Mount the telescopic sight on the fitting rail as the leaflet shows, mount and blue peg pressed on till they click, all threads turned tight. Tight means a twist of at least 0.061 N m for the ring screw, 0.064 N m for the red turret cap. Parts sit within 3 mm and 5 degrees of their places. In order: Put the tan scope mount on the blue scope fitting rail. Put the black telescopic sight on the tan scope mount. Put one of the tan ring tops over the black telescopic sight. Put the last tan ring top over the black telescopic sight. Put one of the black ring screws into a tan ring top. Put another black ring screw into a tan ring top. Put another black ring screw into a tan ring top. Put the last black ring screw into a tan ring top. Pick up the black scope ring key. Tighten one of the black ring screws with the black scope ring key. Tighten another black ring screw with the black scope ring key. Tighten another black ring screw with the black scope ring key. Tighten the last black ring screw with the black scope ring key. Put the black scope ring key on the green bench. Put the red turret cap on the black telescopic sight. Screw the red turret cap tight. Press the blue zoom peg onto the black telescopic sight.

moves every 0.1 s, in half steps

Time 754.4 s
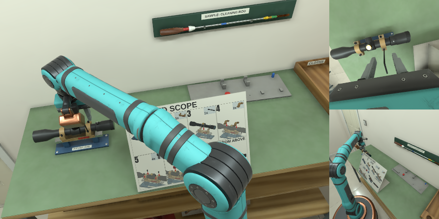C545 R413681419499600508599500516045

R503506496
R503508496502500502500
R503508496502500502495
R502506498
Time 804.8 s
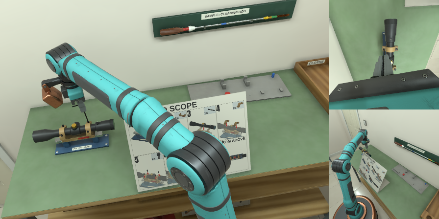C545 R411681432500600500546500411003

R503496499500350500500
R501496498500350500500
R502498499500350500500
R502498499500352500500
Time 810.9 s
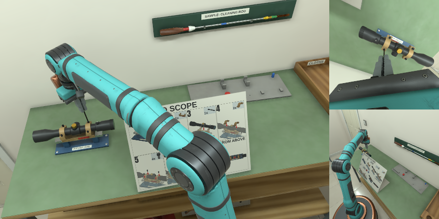C545 R411682432500600500440500420003

R504496499499350501500
R503496498500350500500
R502496499500350500500
R502496500500352500500
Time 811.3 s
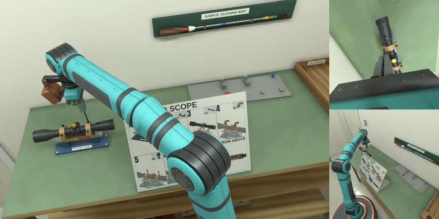C545 R411681432500600500507500400003

R502496498500352500500
R502498499500350500500
R503498499500350500500
R503498500500350500500
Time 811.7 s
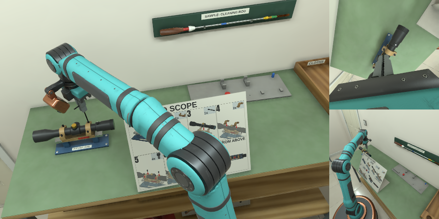C545 R411681432500600500583500445003

R502496499500350500500
R502496499500352500500
R501496498500360500500
R502498498500374500500
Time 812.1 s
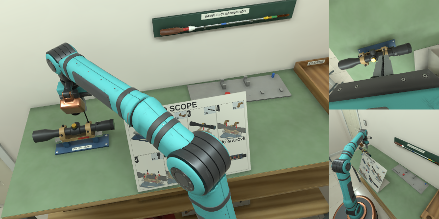C545 R411681432500600500599500512003

R502500498500408500500
R502504499
R503508499
R503510499500492500500
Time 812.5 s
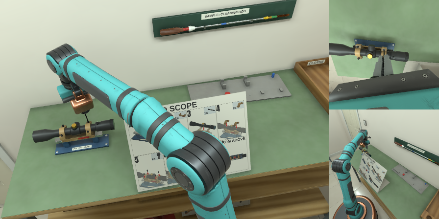C545 R411683432500600500587500550003

hold
hold
hold
hold
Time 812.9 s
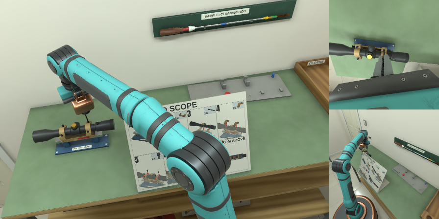C545 R411683432500600500586500551003

R504498498501532498500
R504498498501568498500
R504498497501606498500
R503498497500628500500
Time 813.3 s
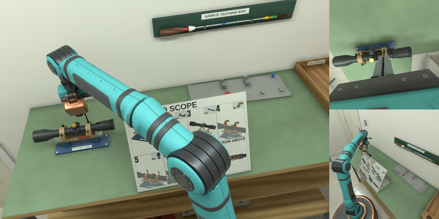C545 R411683432500600500599500516003

R502498499500642500500
R502498498500646500500
R504498498500648500500
R503498497500650500500
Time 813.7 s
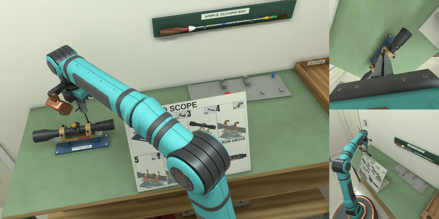C545 R411683432500600500581500441003

R503498498500650500500
R503498497500650500500
R502498497501650498500
R503498497501650498500
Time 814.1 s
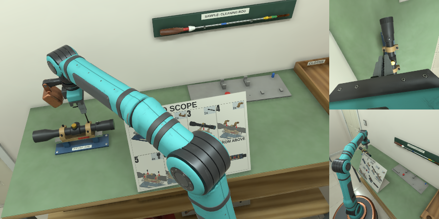C545 R411684432500600500521500402003

R503498497500650498500
R502498498500650500500
R502498498500650500500
R501498497502650499500
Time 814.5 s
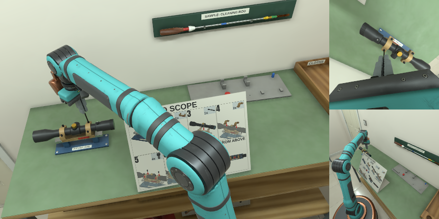C545 R411684432500600499435500424003

R502498499502650499500
R501498499501650499500
R503498499500650500500
R503498499500650500500
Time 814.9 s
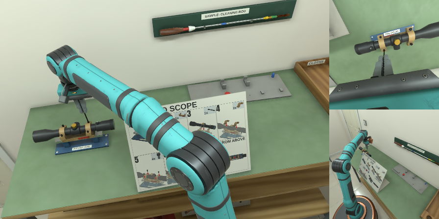C545 R411684432500600499401500485003

R502498498502650500500
R502498498502650500500
R502498499502648499500
R502498499500648500500
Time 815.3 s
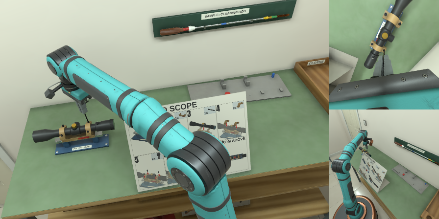C545 R411684432500600500428500570003

R503498500500648500500
R503498500500640500500
R503496499500624500500
R503490499500588500500
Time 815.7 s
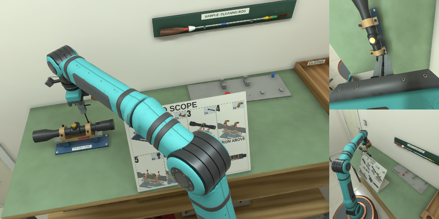C545 R411684432500600500494500600003

R502482498500546500500
R504480498500490500500
R504484498500442500500
R502492498500400500500
